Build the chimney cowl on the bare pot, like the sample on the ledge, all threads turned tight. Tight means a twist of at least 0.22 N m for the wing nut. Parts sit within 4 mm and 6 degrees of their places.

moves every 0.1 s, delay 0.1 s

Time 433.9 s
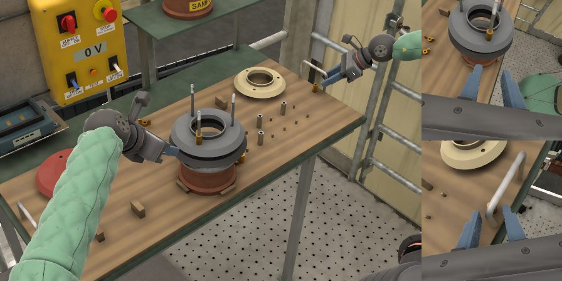C541 R597742610428568514519500598034e746665550 L482693471548568556576500435031e456652313

R498500500
R499499499
hold
hold
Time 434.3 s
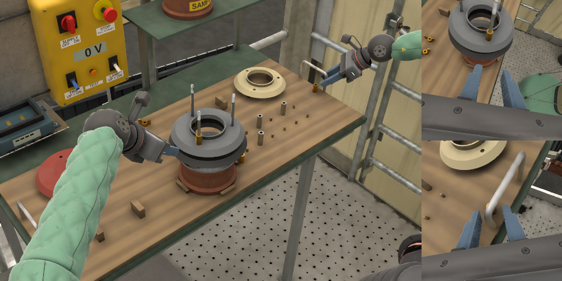C541 R597742610428568514519500598034e745665551 L482693471548568556576500435031e456652313

R502497498
R503496497
R501497498
R498500499
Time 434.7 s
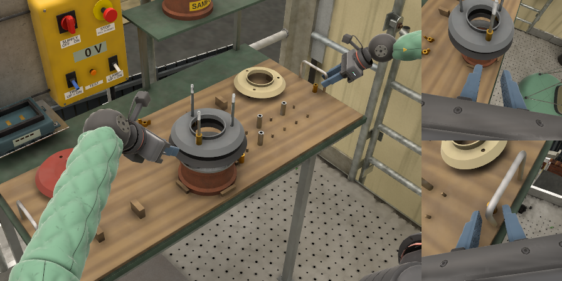C541 R597742610428568514519500598034e746665550 L482693471548568556576500435031e456652313

hold
hold
hold
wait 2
R502497498
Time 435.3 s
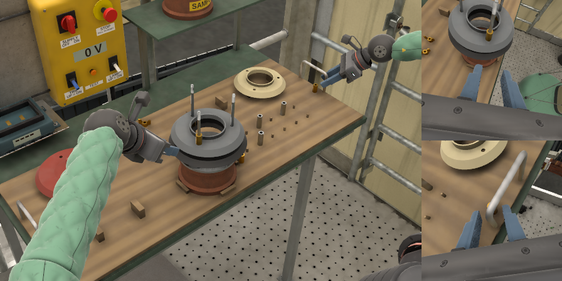C541 R597742610428568514519500598034e746665551 L482693471548568556576500435031e456652313

R503496498
R501497499
R498500499
hold
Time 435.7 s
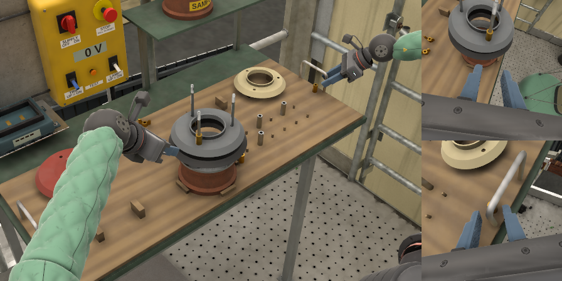C541 R597742610428568514519500598034e746666550 L482693470548568556576500435031e456652313

hold
hold
R500498499
hold
R502497499
